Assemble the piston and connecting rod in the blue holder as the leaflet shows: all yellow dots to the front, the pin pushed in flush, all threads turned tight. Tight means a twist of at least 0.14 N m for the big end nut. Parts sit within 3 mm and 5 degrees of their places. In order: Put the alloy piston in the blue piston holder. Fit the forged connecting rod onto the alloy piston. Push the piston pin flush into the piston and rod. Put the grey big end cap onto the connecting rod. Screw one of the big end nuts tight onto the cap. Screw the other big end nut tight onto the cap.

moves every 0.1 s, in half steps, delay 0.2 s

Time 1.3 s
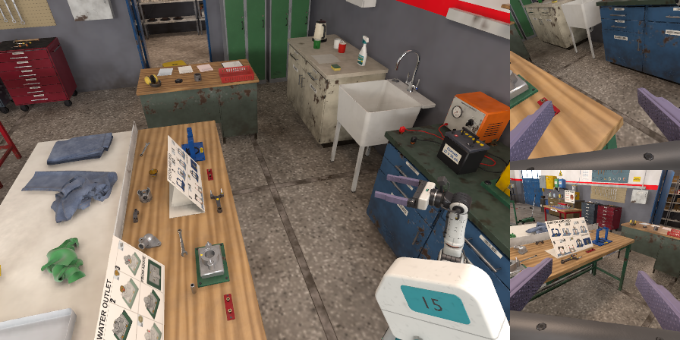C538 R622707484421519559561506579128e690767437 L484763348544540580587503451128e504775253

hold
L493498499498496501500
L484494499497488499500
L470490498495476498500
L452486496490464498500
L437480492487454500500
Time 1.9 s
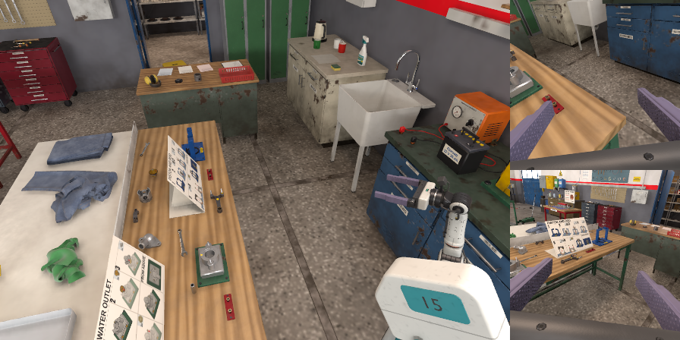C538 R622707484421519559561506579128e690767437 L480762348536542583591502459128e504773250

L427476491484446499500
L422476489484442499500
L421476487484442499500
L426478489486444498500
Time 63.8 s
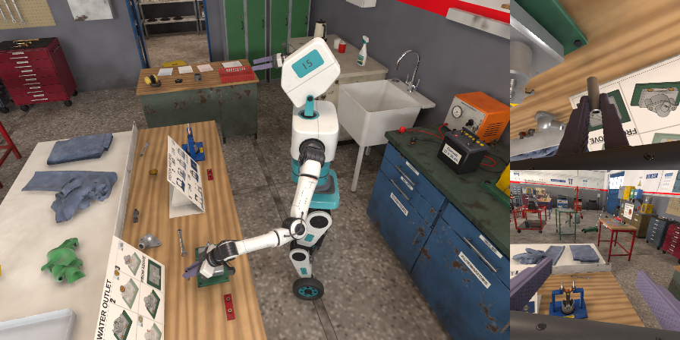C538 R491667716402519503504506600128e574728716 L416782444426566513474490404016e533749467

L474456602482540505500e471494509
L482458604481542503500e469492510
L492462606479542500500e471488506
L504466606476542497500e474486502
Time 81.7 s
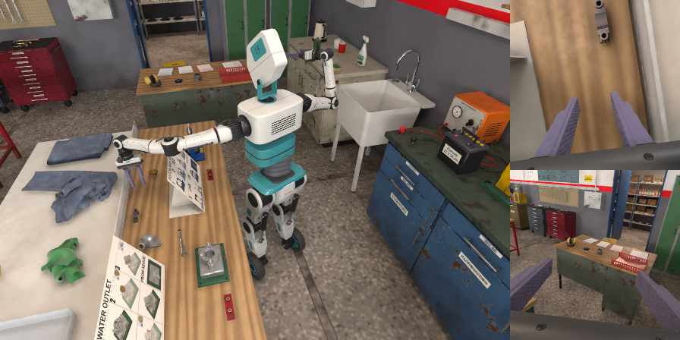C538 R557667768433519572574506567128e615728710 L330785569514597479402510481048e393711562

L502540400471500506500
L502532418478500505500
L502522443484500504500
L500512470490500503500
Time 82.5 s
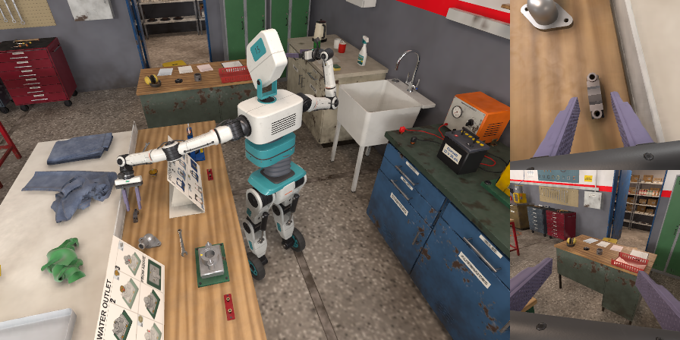C538 R557667768433519572574506567128e615728710 L331796541510588454402500479048e395714558

L502524487
L503530485
L503528485
L502526487
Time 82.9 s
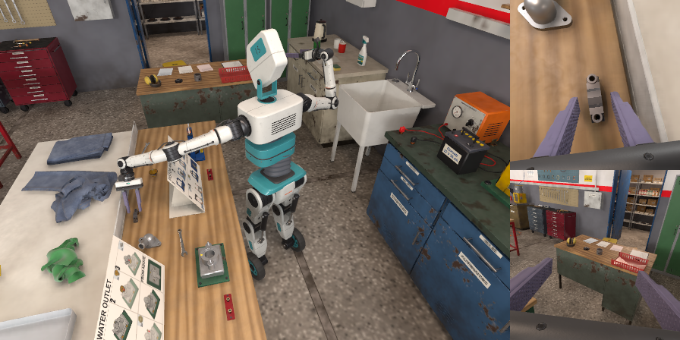C538 R557667768433519572574506567128e615728710 L331800538510588454402500479048e395716559

L502522490
L502512495
hold
hold
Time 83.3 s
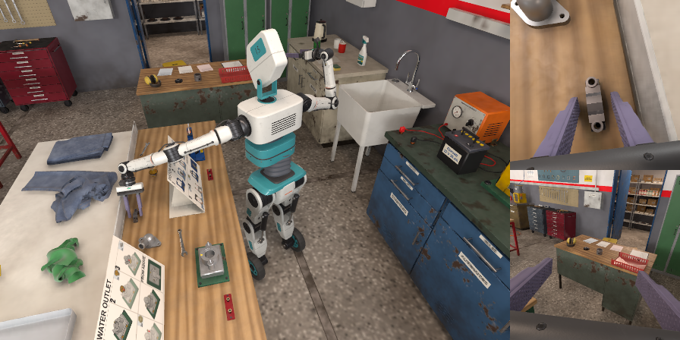C538 R557667768433519572574506567128e615728710 L332805536510588454402500479048e395718560

hold
L500500500500500500460
L500500500500500500460
L500500500500500500460
hold
L500500500500500500473
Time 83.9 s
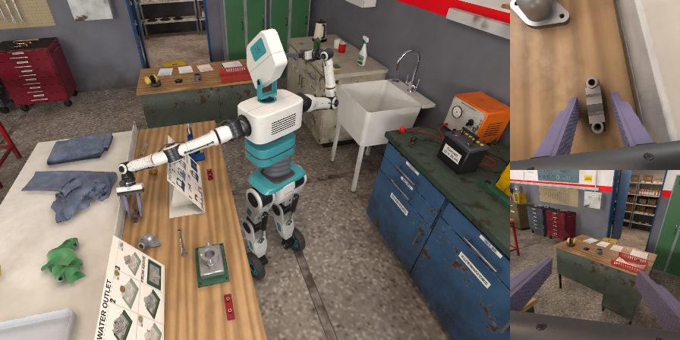C538 R557667768433519572574506567128e615728710 L332805536510588454402500479021e395718559

hold
L500488500
L499468503
L498450517505504497500
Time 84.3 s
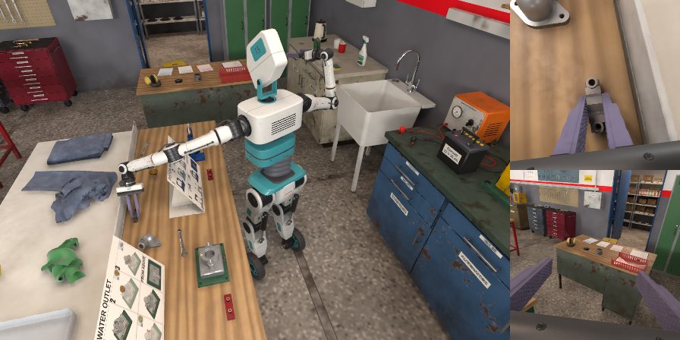C538 R557667768433519572574506567128e615728710 L332803536510588454402500479022e395717559

L496442540512512493500
L494440562519520490500
L493440581526526489500
L494440591527528488500e493476508
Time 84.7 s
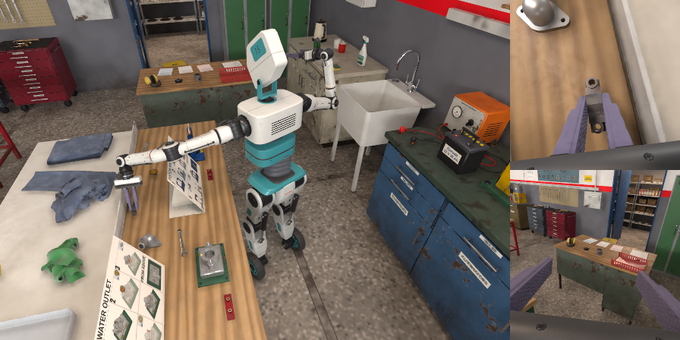C538 R557667768433519572574506567128e615728710 L331792544510592461401505488022e395711555

L495442593527528488500
L497444597528530490500
L499448598529532491500
L500448599529534491500
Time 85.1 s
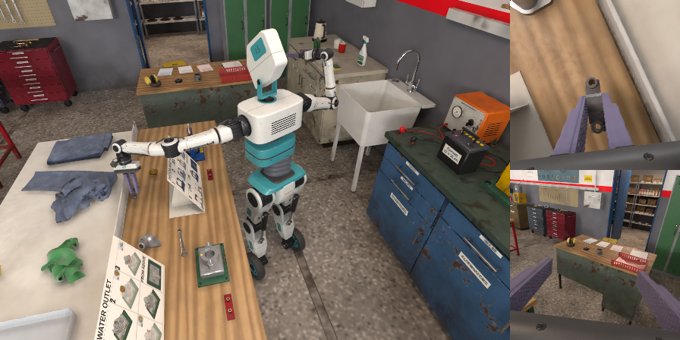C538 R557667768433519572574506567128e615728710 L330780565511597479402514512022e394707558

L503450600529534494500
L506452601528536497500
L508456602529538499500
L512458604529538499500
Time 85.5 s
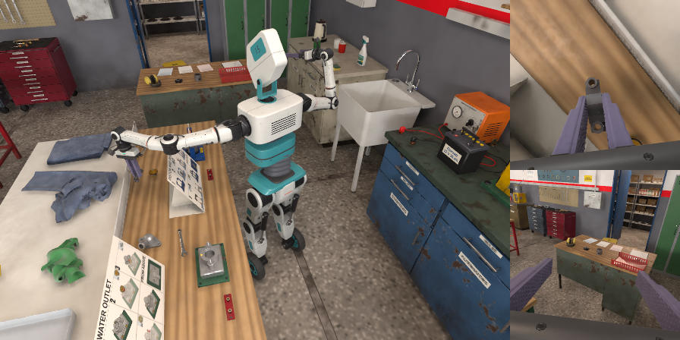C538 R557667768433519572574506567128e615728710 L330769586513599497410513541022e392705562

L515460603528538501500
L516460604527540504500
L520462602526540507500
L523466603525542509500
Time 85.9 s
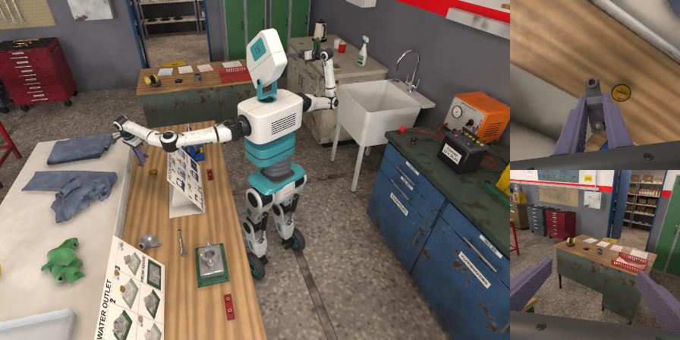C538 R557667768433519572574506567128e615728710 L334760609513598514426501567022e391704566

L526468601526542511500
L531470601524544512500
L535472601524546515500
L537474600523546517500
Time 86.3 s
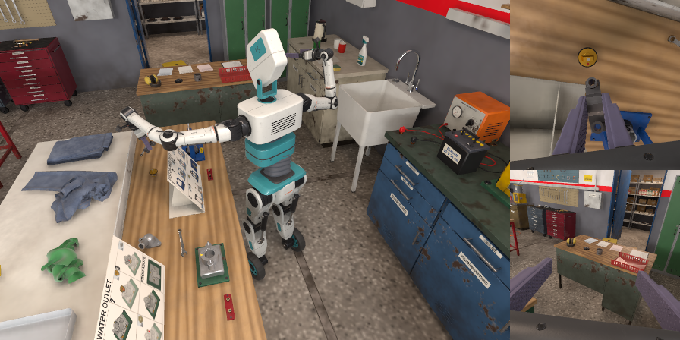C538 R557667768433519572574506567128e615728710 L340752635512595529457479588022e390704570

L540476598523548522500e497498508
L546478596520552526500
L549480594519554528500
L555484591518556534500
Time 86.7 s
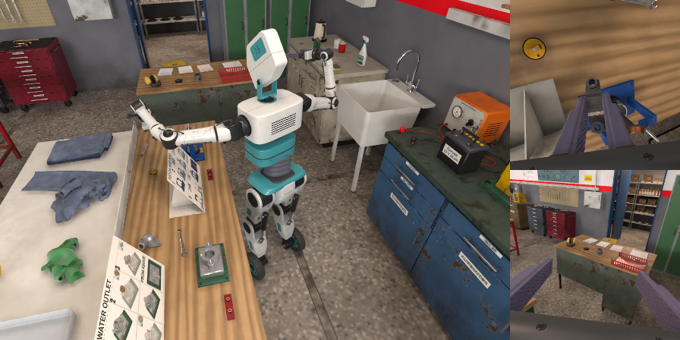C538 R557667768433519572574506567128e615728710 L348747653509592539491462592022e390704572

L557486587515558537500
L563486582512562539500
L568488577509566543500
L570492569506566546500
